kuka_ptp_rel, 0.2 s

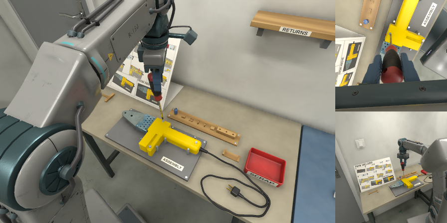R joints 10 10 30 76 -5 96 -107, 481 117 230, -1 0 -100, -80 -60 0, 32. Torso joints 253. Camera 192 -193 567, 49 46 -74, 67 -74 -3

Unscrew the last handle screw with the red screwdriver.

PTP_REL {A1 -2.16, A2 -0.09, A3 -2.76, A4 -0.11, A5 0.67, A6 -0.24, A7 25.21}
GRIP(23.0)
